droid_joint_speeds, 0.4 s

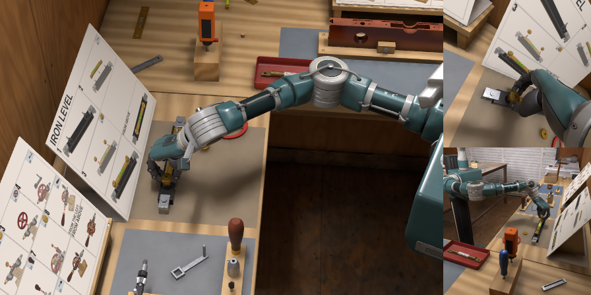R joints 94 2 -90 62 63 -70 57, 686 133 59, 1 0 -100, 99 13 1, 20, tips 14 29 124, 24 65 125, 5 63 125, -9 41 57, -21 40 52. Torso joints 574. Base. Camera 29 1102 1426, 31 -60 -74, -89 -45 -1

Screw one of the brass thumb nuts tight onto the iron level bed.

[-0.04, 0.16, 0.09, 0.01, 0.42, 0.39, -1.07, 0.71, -0.001, -0.021, 0.003, 0.001, 0.017, 0.002, 0.000, 0.016, 0.002, 0.000, -0.002, 0.006, 0.000, 0.000, 0.000, -0.008, 0.000, 0.000, 0.000]
